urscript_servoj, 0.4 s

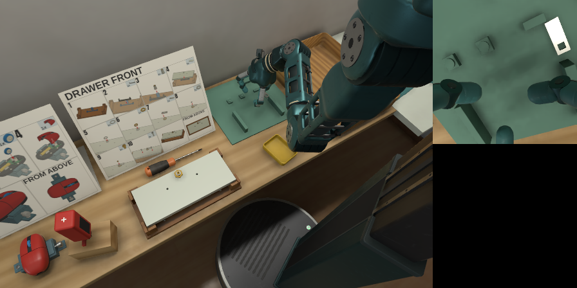R joints 57 8 95 42 -83 118, 362 -270 66, 10 5 -99, -98 -14 -11, 51, tips 0 -34 140, 29 17 138, -29 17 138. Torso joints 720. Base. Camera 103 384 831, 28 -45 -85, -82 -57 3
servoj([0.9941, 0.1470, 1.6538, 0.7331, -1.4550, 2.0669])
rq_move(168)
set_thumb([0.000, -0.034, 0.140])
set_index([0.029, 0.017, 0.138])
set_middle([-0.029, 0.017, 0.138])
set_torso([0.720])
set_base([0.000, 0.000, 0.0000])

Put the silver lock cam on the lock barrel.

servoj([1.0288, 0.1440, 1.6573, 0.6883, -1.3817, 1.9068])
rq_move(170)
set_index([0.029, 0.017, 0.137])
set_middle([-0.027, 0.016, 0.137])
set_base([0.000, 0.000, -0.0005])
